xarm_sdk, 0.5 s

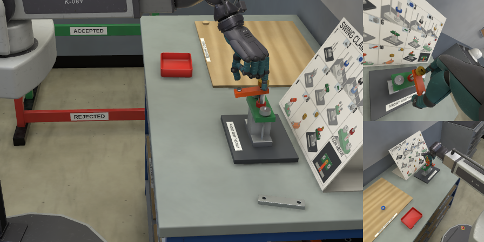R 684 -75 1030, 0 0 -100, 79 -61 0, 40, tips 15 8 122, 14 91 122, 6 36 87, -9 32 78, -18 32 70. Camera 589 -1377 1661, -5 86 -50, 100 7 3
arm.set_servo_cartesian([684.2, -74.7, 1030.0, -179.8, 0.2, 52.3])
arm.set_gripper_position(364)
arm.move_thumb(15.4, 8.5, 122.3)
arm.move_index(14.3, 90.6, 121.9)
arm.move_middle(5.8, 36.0, 86.7)
arm.move_ring(-9.1, 31.6, 78.1)
arm.move_little(-18.3, 32.0, 70.1)

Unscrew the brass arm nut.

arm.set_servo_cartesian([705.6, -71.7, 1029.7, -180.0, 0.2, 52.3])
arm.set_gripper_position(346)
arm.move_thumb(15.0, 9.0, 121.8)
arm.move_index(15.0, 85.8, 123.0)
arm.move_ring(-9.3, 31.5, 77.7)
arm.move_little(-18.1, 32.4, 70.6)
